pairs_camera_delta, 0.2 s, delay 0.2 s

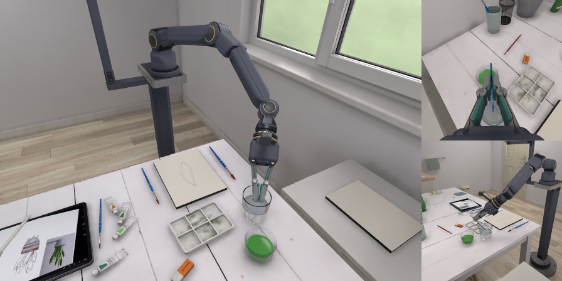R 119 136 599, -16 95 -27, -98 -12 16, 2. Camera 600, 1 -82 -57

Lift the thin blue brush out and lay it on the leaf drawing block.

position x=-29 y=-57 z=-44 rotation rx=+6.5 ry=+1.1 rz=-0.8 grip=-2
